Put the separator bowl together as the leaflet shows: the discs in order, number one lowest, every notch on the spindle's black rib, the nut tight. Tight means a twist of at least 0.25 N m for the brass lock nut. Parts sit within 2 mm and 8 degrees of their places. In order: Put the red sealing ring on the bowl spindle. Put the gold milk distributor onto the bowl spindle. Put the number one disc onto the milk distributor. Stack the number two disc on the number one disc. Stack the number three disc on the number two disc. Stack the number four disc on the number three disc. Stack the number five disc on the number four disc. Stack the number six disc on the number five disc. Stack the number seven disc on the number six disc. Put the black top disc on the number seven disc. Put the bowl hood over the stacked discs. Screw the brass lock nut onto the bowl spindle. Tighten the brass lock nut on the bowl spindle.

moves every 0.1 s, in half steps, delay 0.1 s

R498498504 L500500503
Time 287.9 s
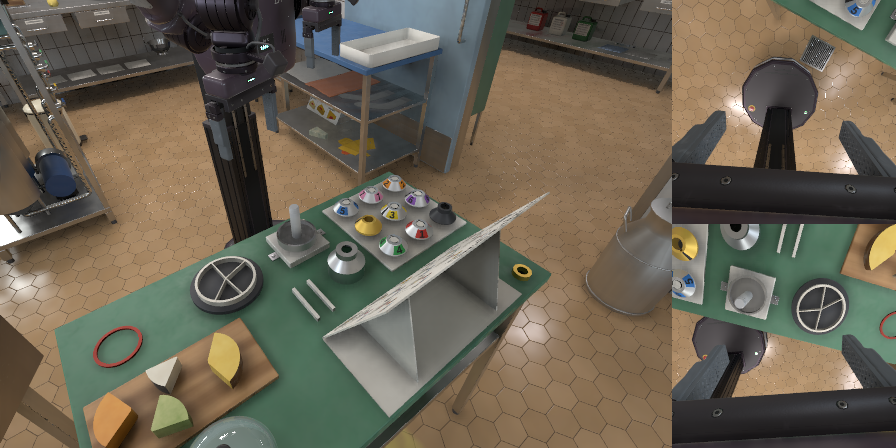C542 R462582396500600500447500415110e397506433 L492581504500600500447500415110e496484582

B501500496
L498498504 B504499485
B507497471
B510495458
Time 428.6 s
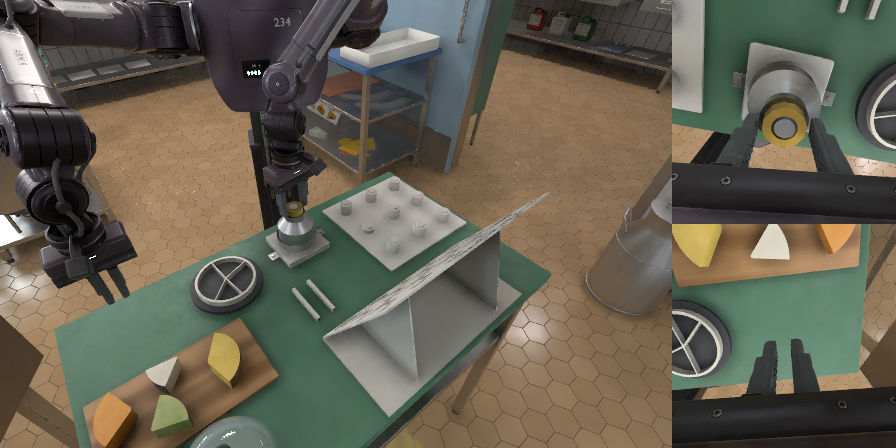C542 R407627344500600499420499441013e368536401 L475637416500600500436500423049e517511433

L498504497500396500500
L499504496500398500500
L499504496500398500500e541514501
L498504494500396500500
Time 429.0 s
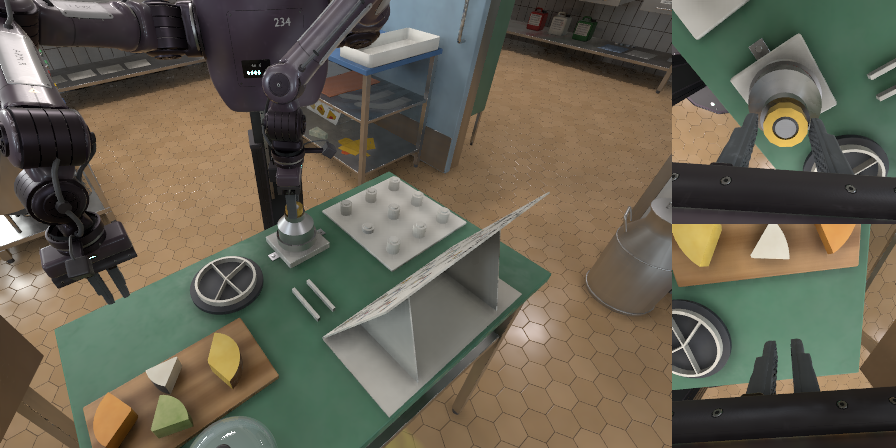C542 R407627345500600499420499441013e368536401 L475637416499600500511500401049e524516430

L498504497502396499500
L498502497502396499500
L499502496500396500500e538514504
L499504496500396500500
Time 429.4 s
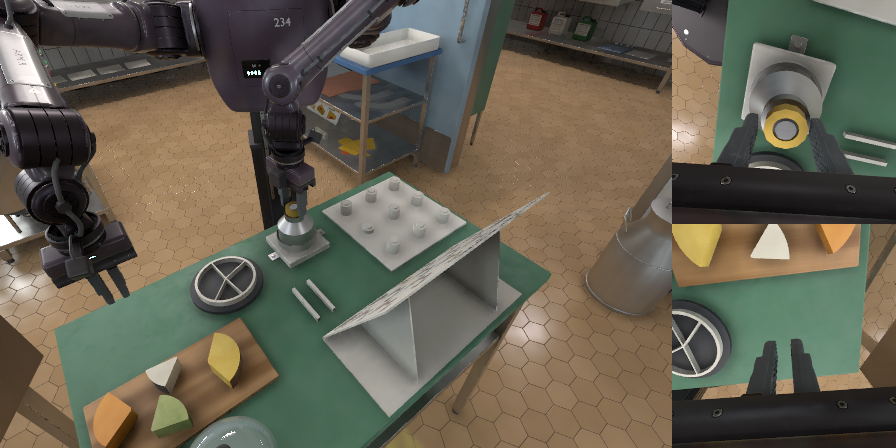C542 R407627345500600499420499441013e368536401 L475637416499600500579501439049e529522428

L498504497500396500500
L499504496500396500500
L499504496502396499500e532516506
L498504497502396499500
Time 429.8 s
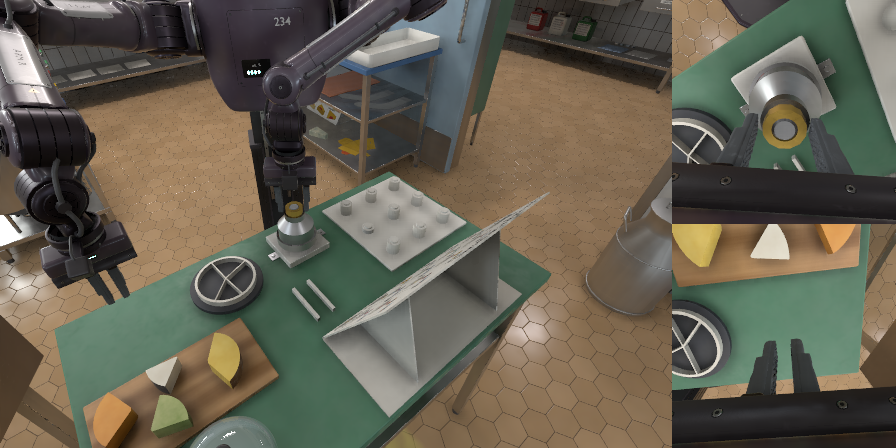C542 R407627345500600499420499441013e368536401 L475637416499600500599501515049e534528427

L498502497499398498500
L498502497500398500500
L498504497500396500500e532520506
L499504496502396499500
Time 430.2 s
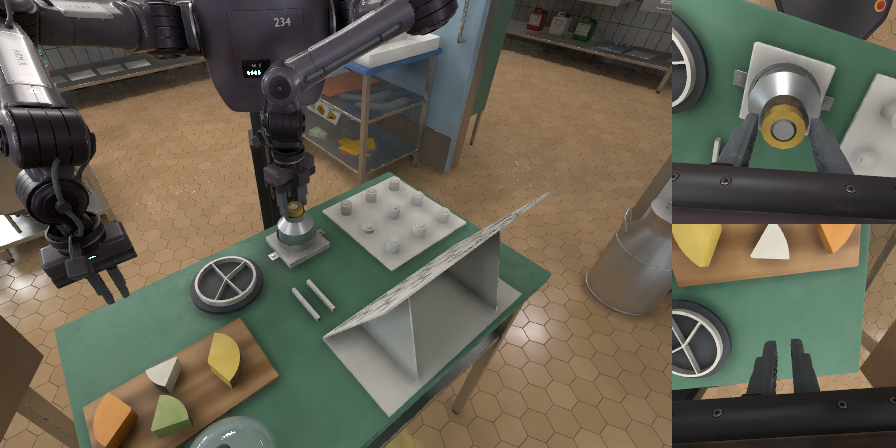C542 R407627345500600499420499441013e368536401 L475637416499600499558501582049e536533426

L499504496502396499500e530516507
L499504496500396500500
L496502495500396500500
L498504497500404500500e526516508
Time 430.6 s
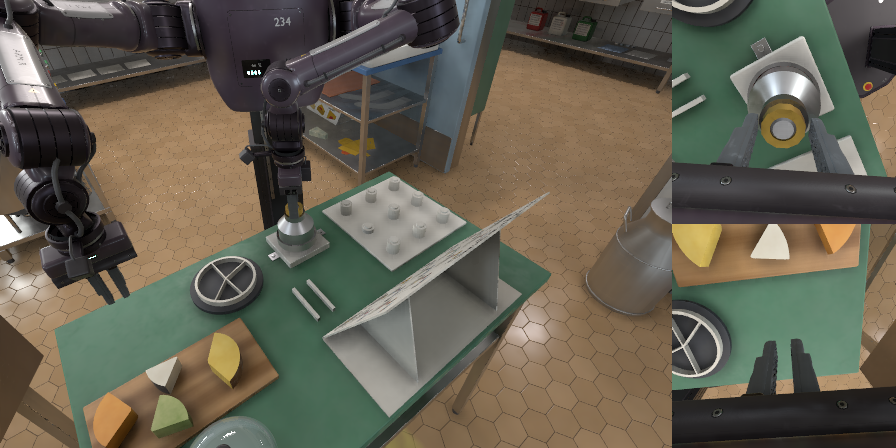C542 R407627344500600499420499441013e368536401 L475637416500600499481501598049e538538425

L499504496500440500500
hold
hold
L498504497502500499478
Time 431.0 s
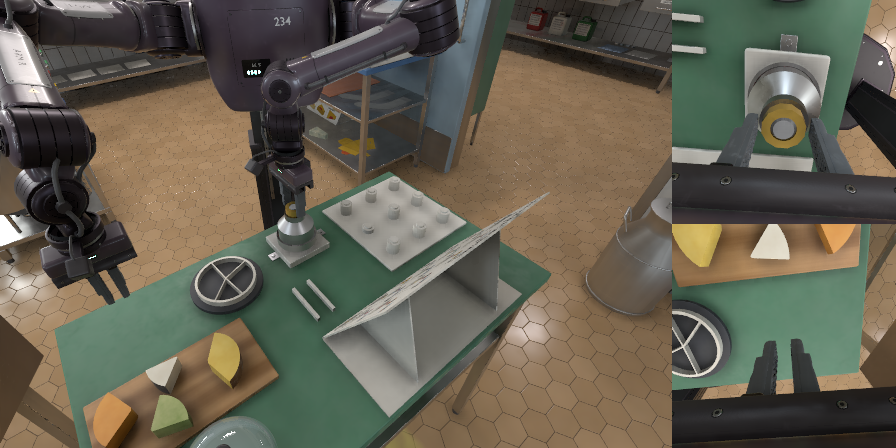C542 R407627345500600499420499441013e368536401 L475637416500600499438501579049e539541425

hold
hold
hold
hold
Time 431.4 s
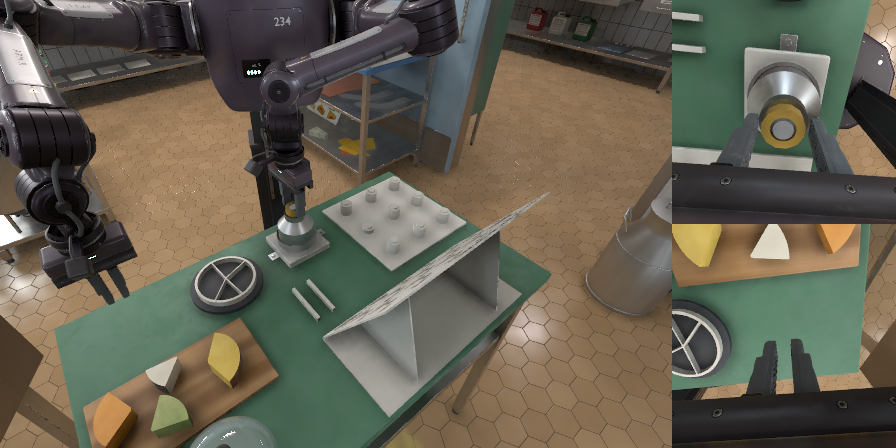C542 R407627345500600499420499441013e368536401 L475637416501600500438500579045e539541424

hold
L498502497500508500500
L498502497500544500500
L498502497500582500500e515474513
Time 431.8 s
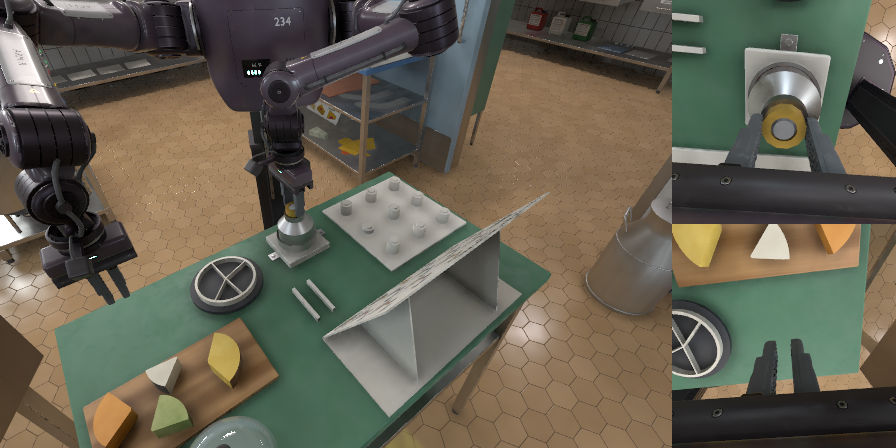C542 R407627344500600499420499441013e368536401 L475637416501600500440501580040e539541424

L498502497500600500500
L498502497500602500500
L498502497500602500500e513472513
L498502497500600500500
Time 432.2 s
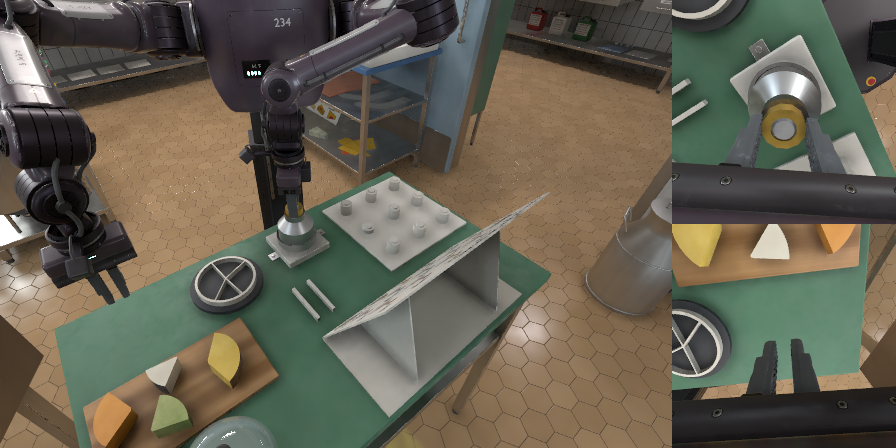C542 R407627344500600499420499441013e368536401 L475637416500600499516501599040e537535425

L498502497500600500500
L498502497500602500500e509468516
L498502497500602500500
L496502498500602500500
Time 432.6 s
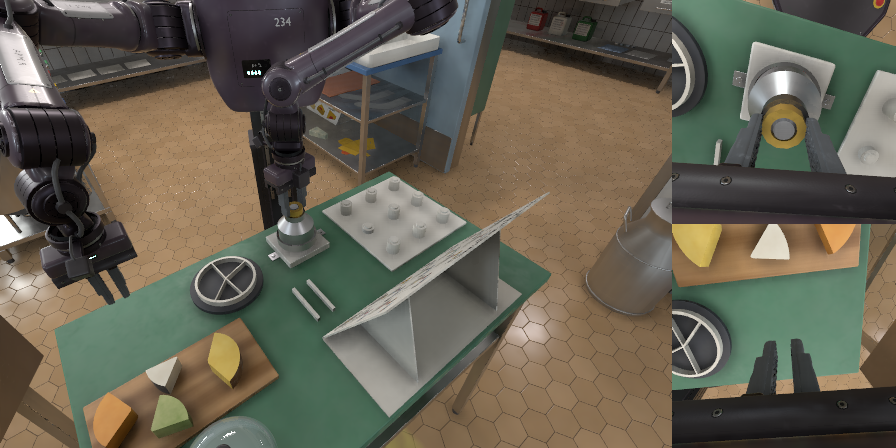C542 R407627345500600499420499441013e368536401 L475638416500600499581501558040e534530426

L496502498500602500500e507468515
L496502498500602500500
L496502498500600500500
L496502498500600500500e502468516
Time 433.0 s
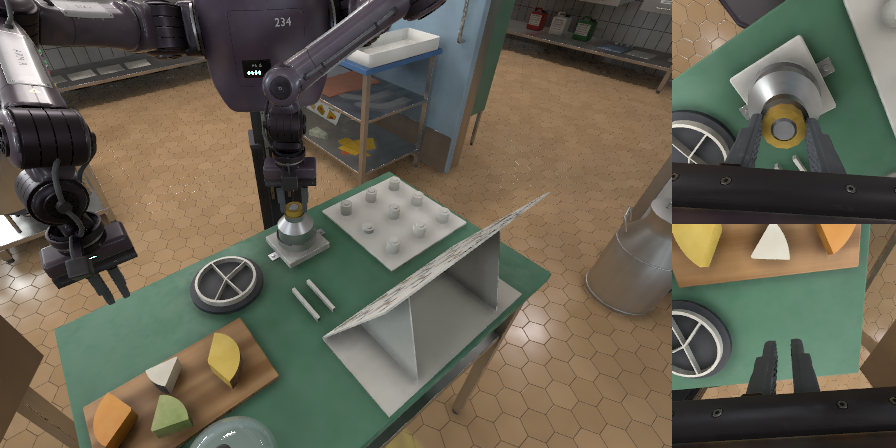C542 R408627344500600499420499441013e368536401 L476638416499600500600501493040e532526427

L496502498500602500500
L496502498500602500500
L496502498500602500500e496466518
L496502498500602500500
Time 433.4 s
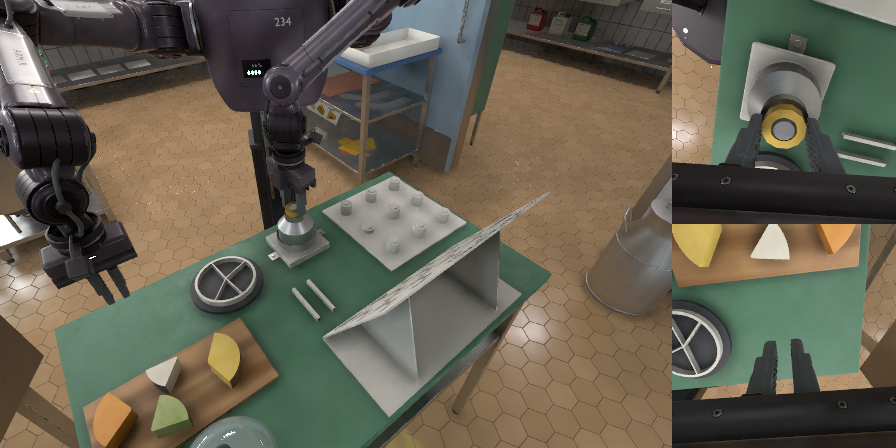C542 R407627344500600499420499441013e368536401 L476638416499600500567501425040e528521428

L496502498500602500500
L496502498500602500500
L496502498500600500500e489464521
L496502498500598500500
